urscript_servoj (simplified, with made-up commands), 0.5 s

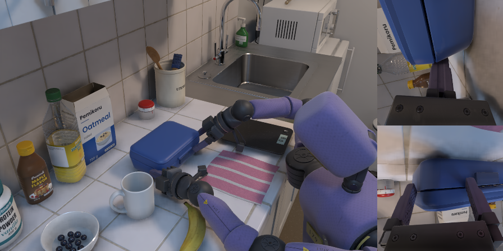R joints 85 129 -62 130 84 -53 31, 282 -423 46, 69 -28 -67, 35 94 -3, 68. L joints 97 -21 -89 56 32 -21 132, 443 -309 38, 50 -84 -20, 11 30 -95, 0. Torso joints 224. Camera 549 426 647, -23 -82 -52, -96 27 0
right: servoj([1.4820, 2.2591, -1.0805, 2.2712, 1.4648, -0.9307, 0.5341])
right: rq_move(0)
left: servoj([1.6890, -0.3669, -1.5499, 0.9734, 0.5514, -0.3633, 2.3033])
left: rq_move(255)
set_torso([0.224])

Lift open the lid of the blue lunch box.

right: servoj([1.4360, 2.2167, -1.0335, 2.3339, 1.3399, -1.0057, 0.7658])
left: servoj([1.7189, -0.3751, -1.5954, 1.0025, 0.5504, -0.3368, 2.3647])
left: rq_move(254)
set_torso([0.223])
